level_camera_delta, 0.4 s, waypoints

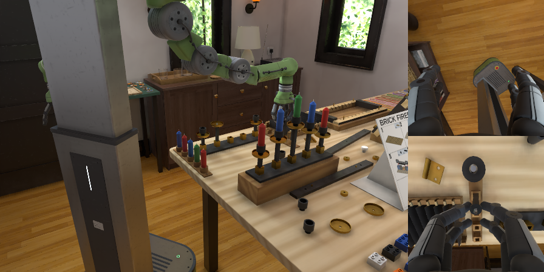R 368 498 1323, 0 100 0, -87 0 -50, 14, tips 19 -14 147, 18 16 147, -18 15 147, -18 -16 147. L -688 471 1322, 0 100 0, 94 0 33, 126, tips 18 74 147, 18 -74 147, -18 -74 147, -18 74 147. Base. Camera 599, -1 40 92, 100 2 0

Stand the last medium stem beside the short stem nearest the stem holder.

R500500500500500500494t500503500i500497500m500492500r500508500 L500500500 B500500500
